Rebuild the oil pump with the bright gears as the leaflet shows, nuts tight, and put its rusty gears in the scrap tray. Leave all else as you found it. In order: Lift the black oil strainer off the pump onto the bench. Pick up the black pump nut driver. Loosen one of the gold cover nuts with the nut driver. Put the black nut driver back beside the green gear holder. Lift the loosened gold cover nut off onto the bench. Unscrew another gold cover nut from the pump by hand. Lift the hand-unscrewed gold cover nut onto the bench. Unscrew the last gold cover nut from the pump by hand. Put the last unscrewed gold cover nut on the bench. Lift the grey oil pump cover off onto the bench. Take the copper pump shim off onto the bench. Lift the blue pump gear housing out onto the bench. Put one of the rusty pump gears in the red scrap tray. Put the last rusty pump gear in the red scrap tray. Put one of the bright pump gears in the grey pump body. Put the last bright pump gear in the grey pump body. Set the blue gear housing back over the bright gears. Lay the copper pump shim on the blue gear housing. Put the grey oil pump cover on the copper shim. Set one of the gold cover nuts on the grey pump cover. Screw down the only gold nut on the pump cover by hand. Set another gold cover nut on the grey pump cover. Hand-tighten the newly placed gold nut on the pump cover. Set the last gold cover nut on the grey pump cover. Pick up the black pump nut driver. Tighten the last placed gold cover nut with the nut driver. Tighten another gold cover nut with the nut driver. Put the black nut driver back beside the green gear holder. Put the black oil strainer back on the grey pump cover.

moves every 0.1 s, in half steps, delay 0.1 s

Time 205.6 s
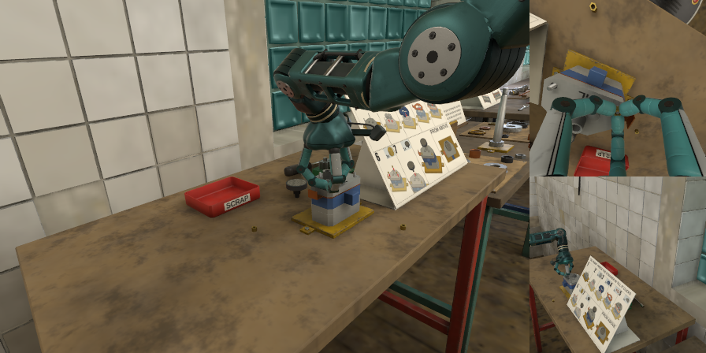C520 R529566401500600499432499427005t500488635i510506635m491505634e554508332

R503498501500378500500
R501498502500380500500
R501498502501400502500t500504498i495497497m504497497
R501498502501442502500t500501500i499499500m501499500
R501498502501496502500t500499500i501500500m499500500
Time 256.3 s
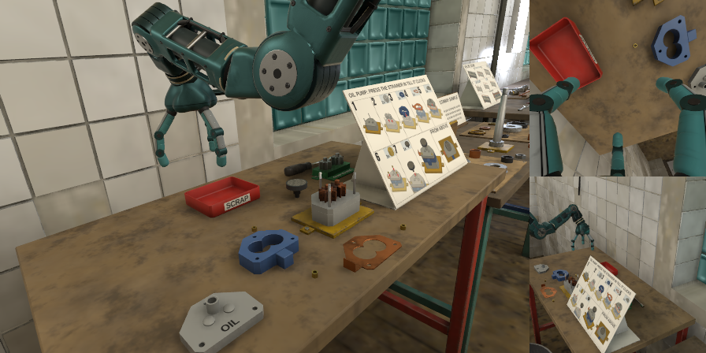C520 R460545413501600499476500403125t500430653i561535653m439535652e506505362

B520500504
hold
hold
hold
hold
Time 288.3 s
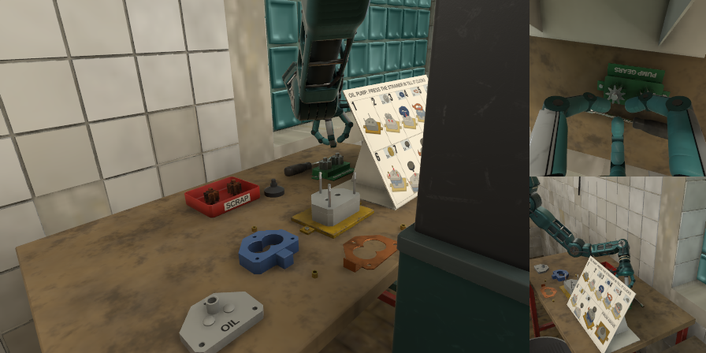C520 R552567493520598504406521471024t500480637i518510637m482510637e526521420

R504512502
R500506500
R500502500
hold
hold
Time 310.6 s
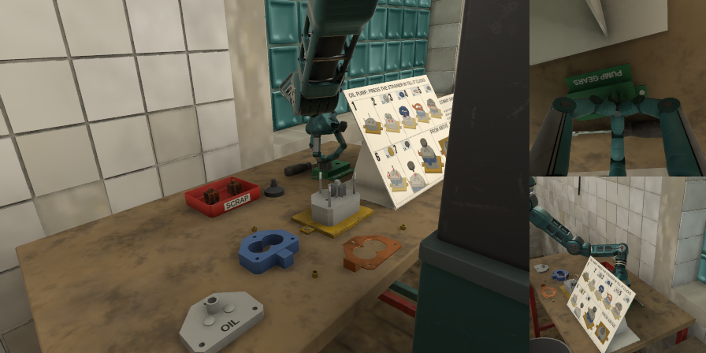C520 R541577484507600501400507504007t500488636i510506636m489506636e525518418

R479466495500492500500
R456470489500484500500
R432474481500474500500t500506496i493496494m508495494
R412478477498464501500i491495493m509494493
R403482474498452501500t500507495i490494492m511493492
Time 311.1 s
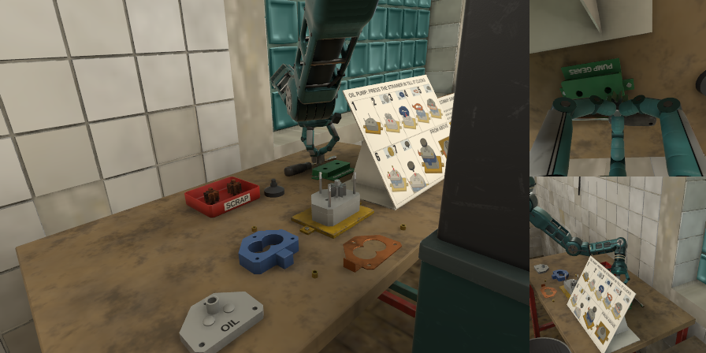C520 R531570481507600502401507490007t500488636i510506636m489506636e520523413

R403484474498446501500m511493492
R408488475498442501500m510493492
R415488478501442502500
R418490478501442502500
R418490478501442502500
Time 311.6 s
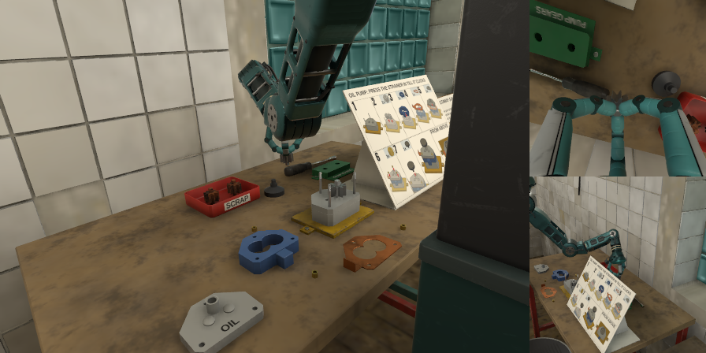C520 R508567475504600505417506445007t500488635i510506636m489506636e512529403

R412490477501444502500
R408492475501446502500
R409492477500452500500
R419494480500462500500
R433498483500472500500
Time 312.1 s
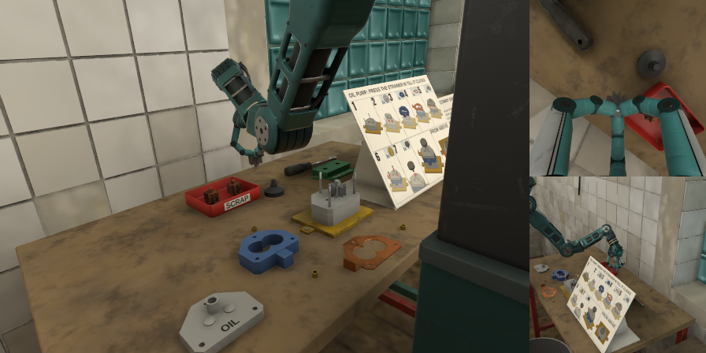C520 R485565470502600506451507413007t500488635i510506636m489506636e505531397

R447502485501480502500
R464504490501486502500
R479506495500492500500
R491504497500496500500
hold
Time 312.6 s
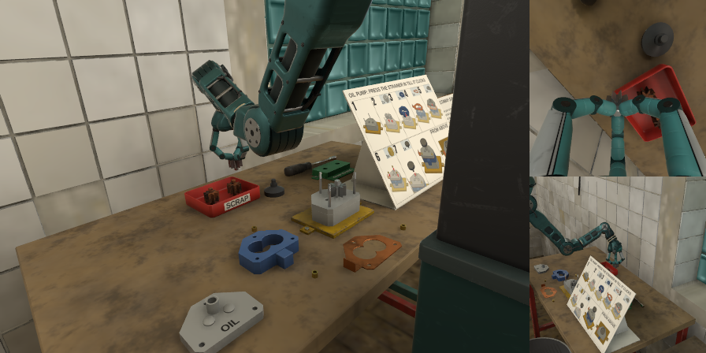C520 R475566467501600507464507407007t500488635i510506636m489506636e502531395

hold
hold
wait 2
R500490500e500492500
R500476500e500478500
R500460500e498462501
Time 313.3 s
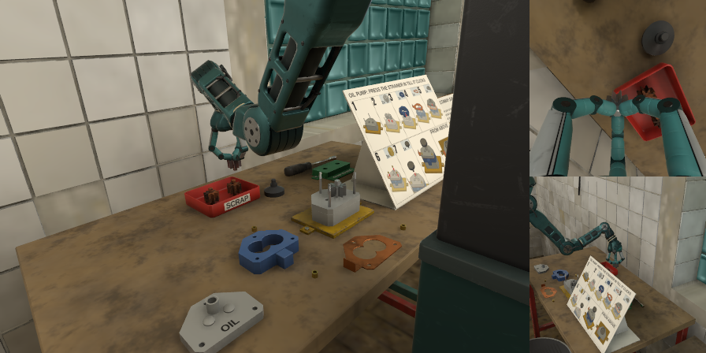C520 R474564467501600507464507407007t500488635i510506636m489506636e503529395

R500448500e498454501
R500444500e498452501
R500448500e498454501
R500454500e500456500
R500454500e500456500
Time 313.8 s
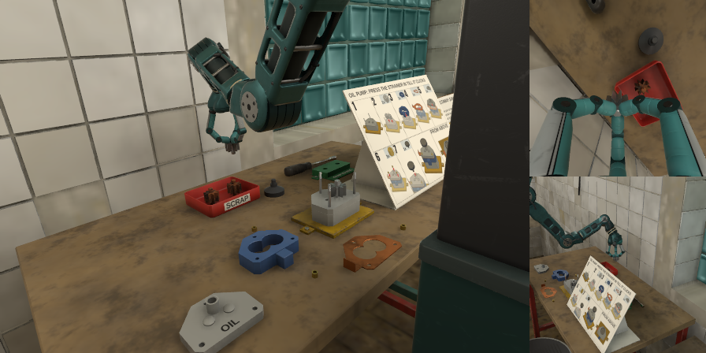C520 R474551467501600507464507407007t500488635i510506636m489506636e502518395

R500454500e500456500
R500456500e500456500
R502458499e500456500
R502462499e501458497
R500474500e502464496
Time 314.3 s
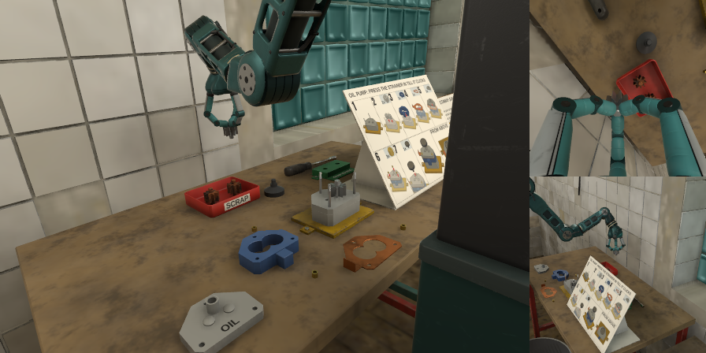C520 R475540467501600507464507407007t500488635i510506636m489506636e502507395

hold
hold
hold
Rt500506496i490494491m510493492
Rm510493492
Rm510493492 B498500500
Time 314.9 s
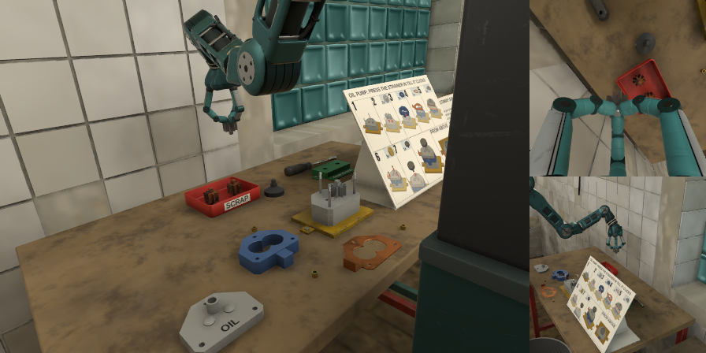C520 R474539467501600507464507407007t500488635i510506636m489506636e503504395

Rm510493492 B491500499
Rm510493492 B480500497
Rm510493492 B467500495
Rm510493492 B456500493
R508492490m510493492 B446500492
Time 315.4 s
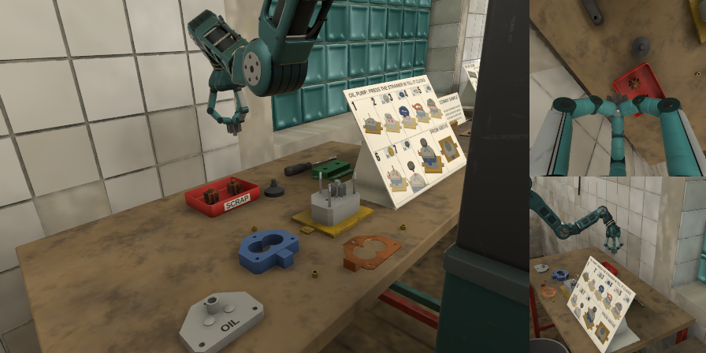C520 R481540461502600507463507407007t500488635i510506636m489506636e511504386

Rt500506497m510493492 B439501490
Rm510493492 B433501489
Rm510492492 B430501490
Rm510492492 B431501492
Rm510492492 B433501491
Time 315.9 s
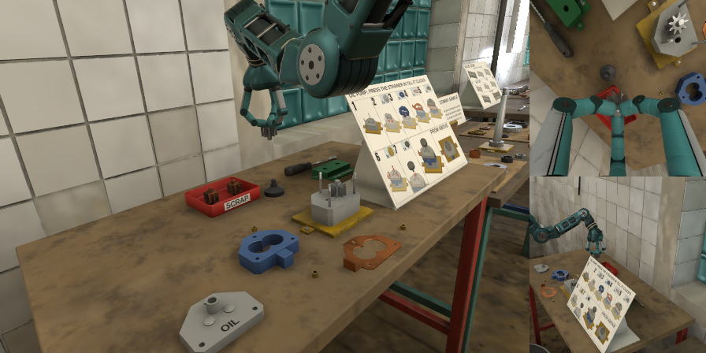C520 R506539437501600507460507409007t500488636i510506636m489506636e533504361

Rm510492492 B438501491
Rm510492492 B444500493
Rm510492492 B453500494
Rm510492492 B463500495
Rm510492492 B475500495
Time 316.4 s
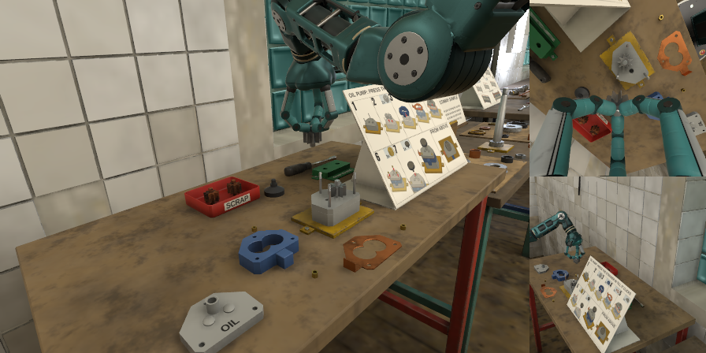C520 R527539414501600507457507410007t500488636i510506636m490506636e550504340

Rm510492492 B488500498
Rm510492492
Rm510492492
Rm510492492
Rm510492492
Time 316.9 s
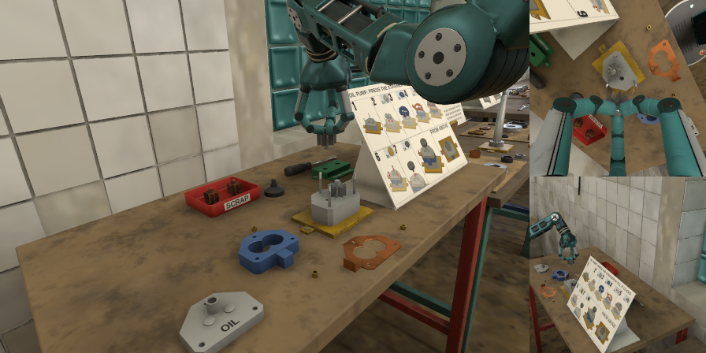C520 R529539412502600507457507410007t500488636i510506636m490506636e552504337

Rm510492492
Rm510492492
Rm510492492
Rm510492492
Rm510492492
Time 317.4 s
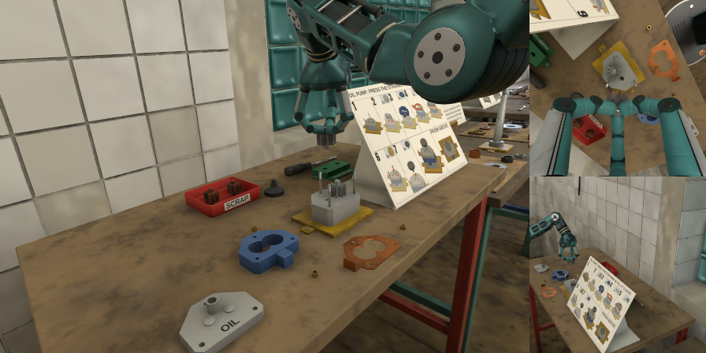C520 R530539411502600507457507410007t500488636i510506636m490506636e552504337

Rm510492492
R502502496m510492492
R507514493m510492492
R509532492m510492492
R507550496m510492492
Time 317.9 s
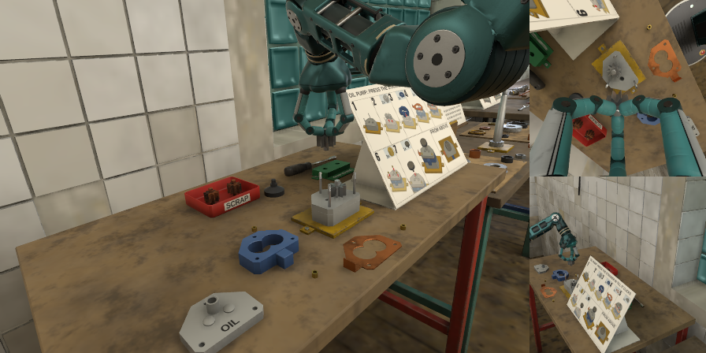C520 R530541411502600507457507410007t500488636i510506636m490506636e553505336

R500560500m510492492
R500564500m510492492
R500562500m510492492
R500554500m510492492
R500544500m510492492
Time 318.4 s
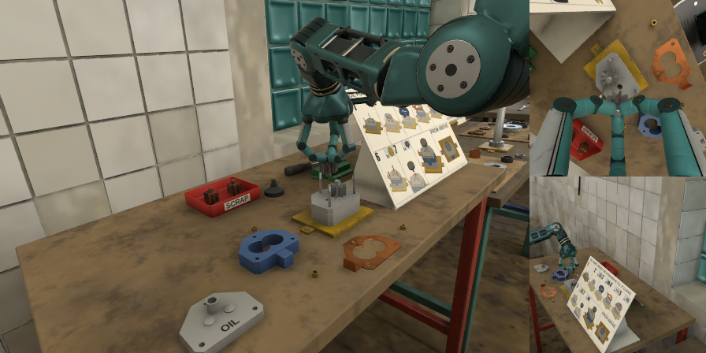C520 R531557411502600507457507410007t500488636i510506636m490506636e554507334

R501532497m510492492
R501522497m510492492
R500510500m510492492
R500504500m510492492
Rm510492492
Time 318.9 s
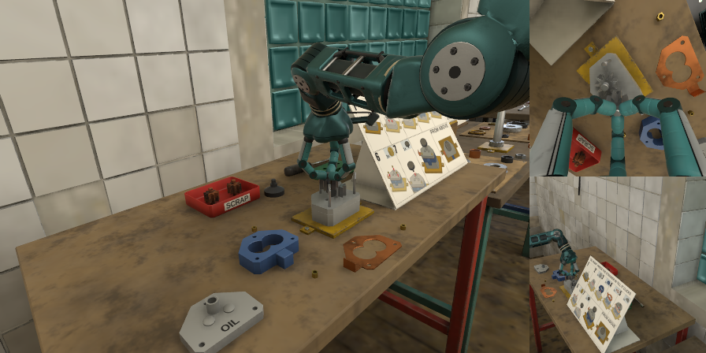C520 R531563411502600507457507410007t500488636i510506636m490506636e555507333

Rm510492492
Rm510492492
Rm510492492
Rm510492492
Rm509492492
R498502501498500501500m509492492
R496506501494500502500m509492492
R496508501492502503500m509492492
R497510499m509492492
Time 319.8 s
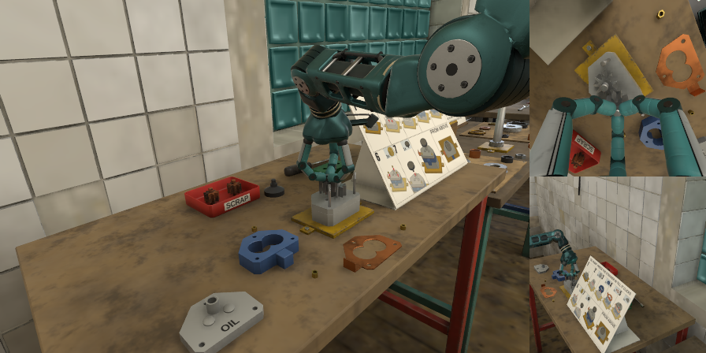C520 R530565410501600504456503410007t500488636i510506636m490506636e554506335

R498508501m509492491
Rm509492491
Rm509491492
Rm509491492
Rm509491492
R502502499m509491492
R502506499m509491492
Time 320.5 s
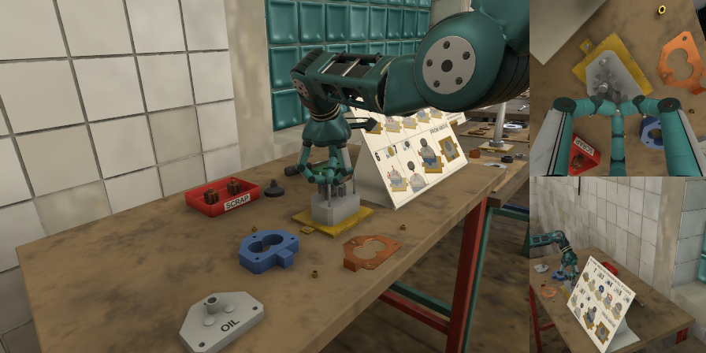C520 R530566411500600503456503410007t500488636i510506636m490506636e554506335

R502512499m509491492
R500516500m509491492
R500516500m509491492
R498512501m509491491
R500508500m509491491
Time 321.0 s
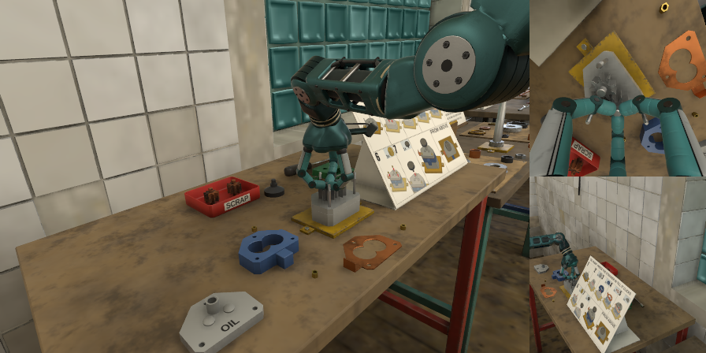C520 R530570411500600503456503410007t500488636i510506636m490506636e554506336

Rm509491492
R499502498m509491492
Rm509491492
Rm509491492
Rt500504497i494496495m506495495
Rt500501499i499499499m501499499
Rt500499500i501500500m499500500
Rt500498500i501501500m499501500
Rt500498500i502501500m498501500
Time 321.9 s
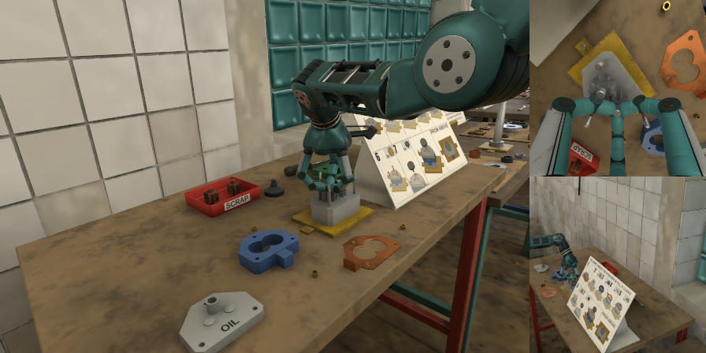C520 R530570411500600503456503410008t500487636i510506636m489506636e554506336

Rt500498500i502501500m498501500
R500502500t500493500i507504500m493504500
Rt500488500i512507500m489507500
Rt500488501i512507501m488507501
Rt500490501m491505501
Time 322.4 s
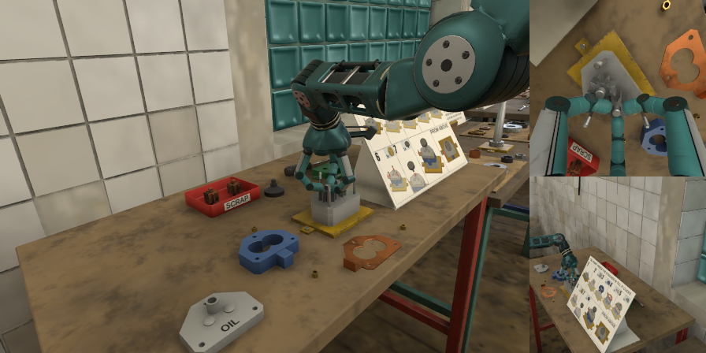C520 R530570410500600503456503410028t500477636i519511635m481511635e554506336

Ri504502501m497501501
Ri499499501m502499501
Rt500499500m503498500
Rt500501501i497498500
Rt500502501
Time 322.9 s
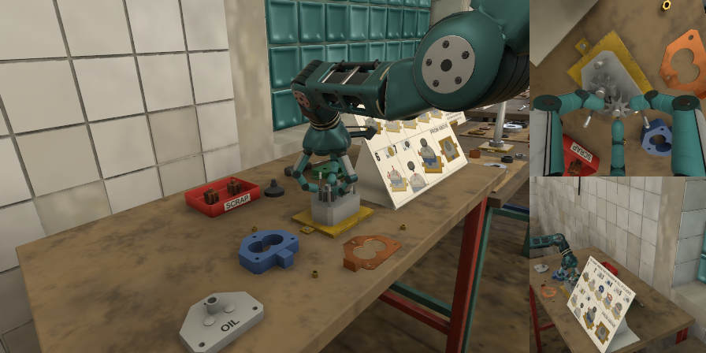C520 R530570410500600503456503410037t500470636i523513637m478513637e554506335

Rt500503501
Rt500503501
hold
Rt500502500
Rt500502500
Rt500502500
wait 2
R499496498t500501500
R499488498
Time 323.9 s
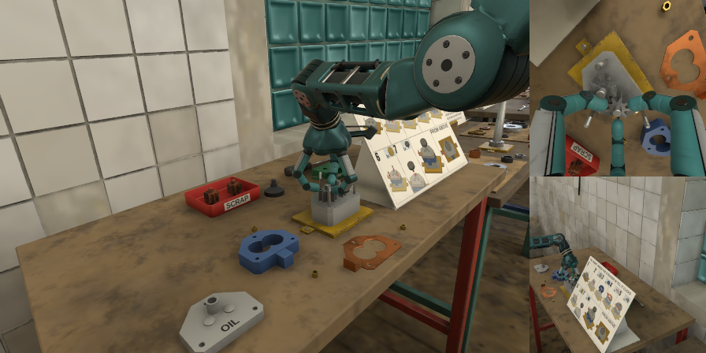C520 R530570411500600503456503410033t500475637i521512636m478512636e554506335

R500482500
R501478502t500497500i503502500m498501500
R500474500t500491501i508504501m493504501
R497472499t500488506i512507509m488507509
R495468496t500485514i515508516m485508516
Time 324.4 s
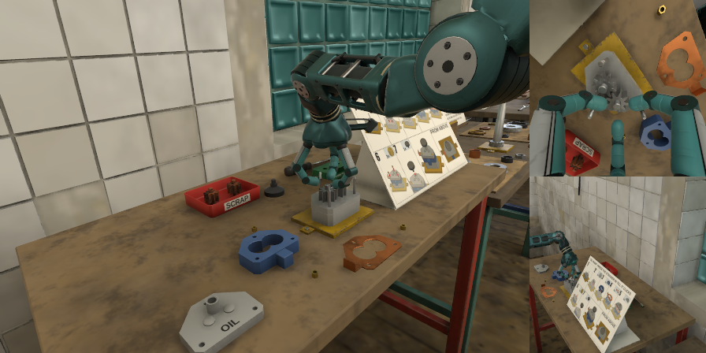C520 R530565410500600503456503410042t500471638i525515637m475515637e554506335

R492466491t500484513i514508513m486508513
R482466484500498500500t500484508i515509507m485509507
R473472475500496500500t500482503i515509502m485509502
R463484467497494499500t500481501i516509501m484509501
R459496460497494499500t500481500i515509500m485509500
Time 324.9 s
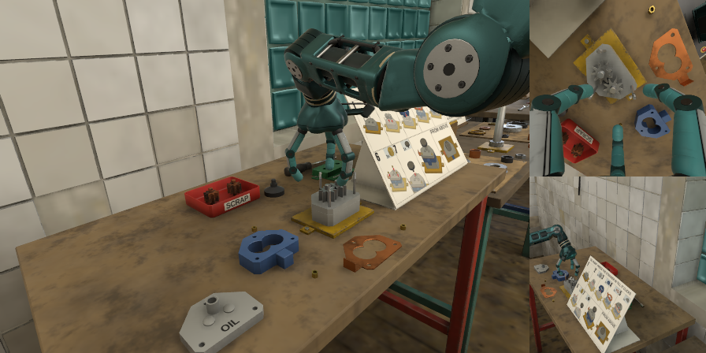C520 R526557406500600503457503410096t500444653i549528653m451528653e552507332

R455506458t500488500
R455514458498498501500
R456518460
R457522459497498499500
R459524460
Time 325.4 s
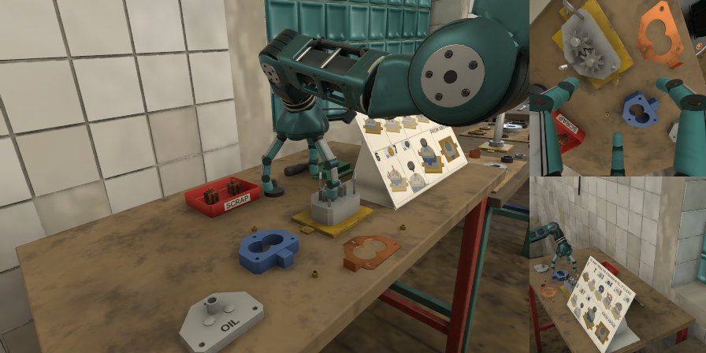C520 R514560396500600502460502408125t500429653i561535653m439535653e549508328

R457524462498496501500
R460524462498496501500
R464524464498496501500
R466522468500496500500
R468520471500494500500
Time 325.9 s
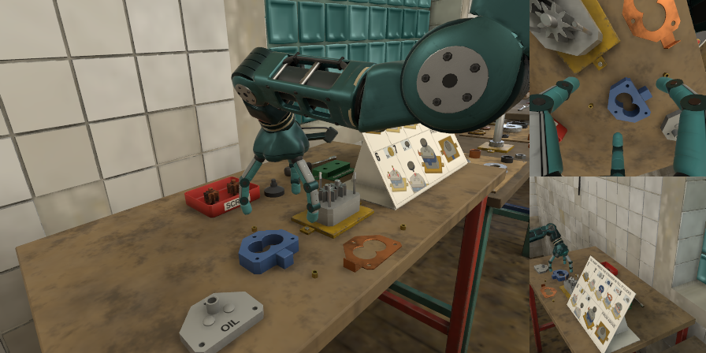C520 R504566386500600501463501407125t500429653i561535652m439535653e545508324

R473520475500494500500
R477518480498494501500
R480518482
R484516484500496500500
R490514490
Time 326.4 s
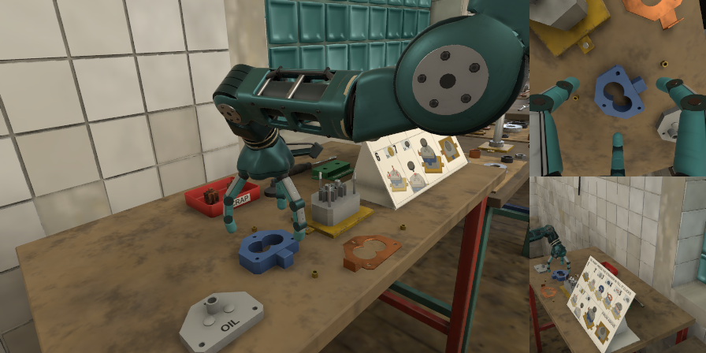C520 R498571381500600500467500406125t500429653i561535652m439535653e543508322

R494512495500498500500
R496512498
R499510498
R500508500
hold
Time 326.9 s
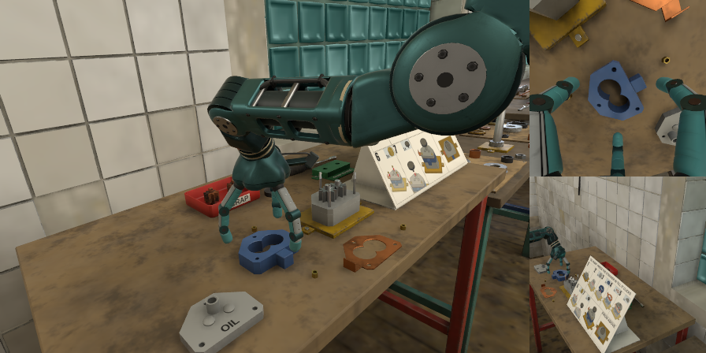C520 R496574379500600500468500405125t500429653i561535652m439535653e542508322

R500502500
hold
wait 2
R501508502
R502518503
R502528503
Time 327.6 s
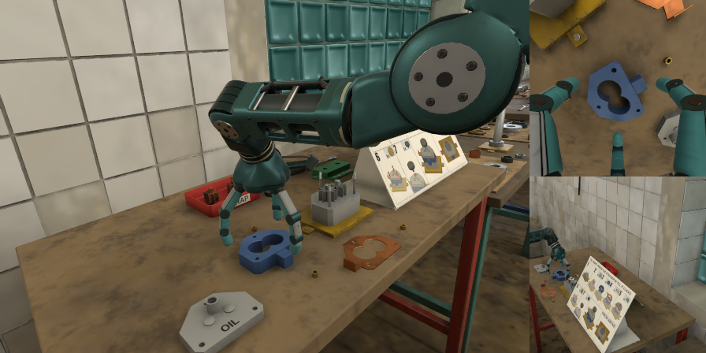C520 R497576380500600500468500405125t500429653i561535652m439535653e542507322

R499532503
R500530500
R500526500
R500520500
R500512500
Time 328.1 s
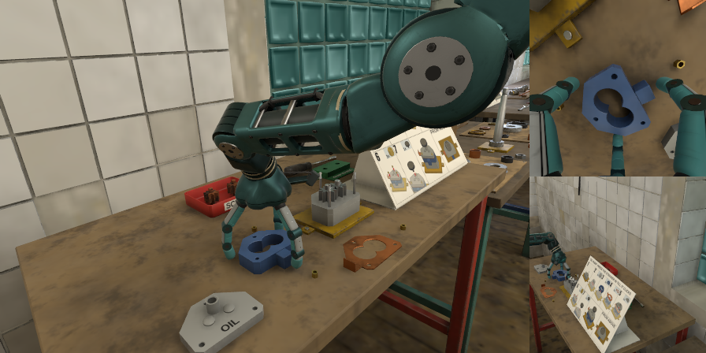C520 R497583380500600500468500405125t500429653i561535652m439535653e540506324

R500506500
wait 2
Rt500504500i498499500m502499500
Rt500506500i496498500m504498500
Ri496497500
Ri496497500m504498500
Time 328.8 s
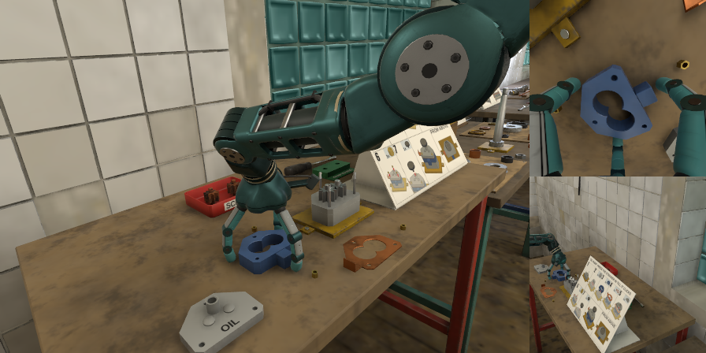C520 R497584380500600500468500405118t500434653i559534652m441534653e540506324

Ri496497500m504498500
Rt500501500i495497500m504498500
Rt500502500i495497500m504497500
Rt500503500i495497500m504497500
Rt500503500i499500500m504497500
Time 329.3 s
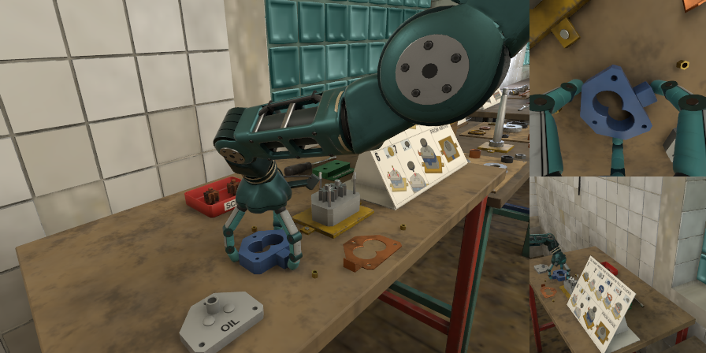C520 R497584380500600500468500405107t500437653i553531652m447531652e540506324

Rt500503500m501500500
Rt500503500
Rt500504500
Rt500504500i492495500m508496500
Rt500518499i474485498m526485498
Rt500531495i459476490m541476490
Rt500536494i454474487m545474487
hold
Rt500534494
hold
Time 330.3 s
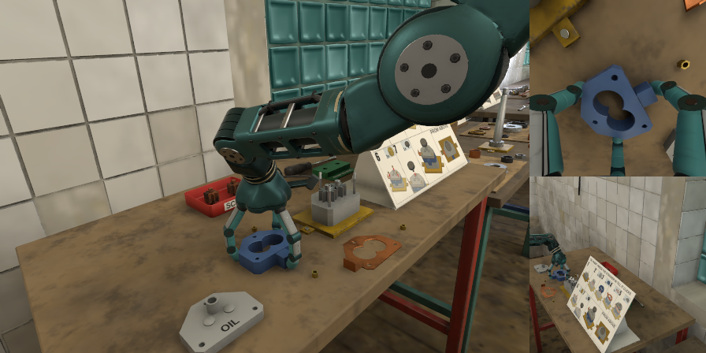C520 R496584380500600501468501405100t500442653i552530652m450529653e540506324

hold
R500500500498500501500
R500498500
R500488500
R500476500
R501460502
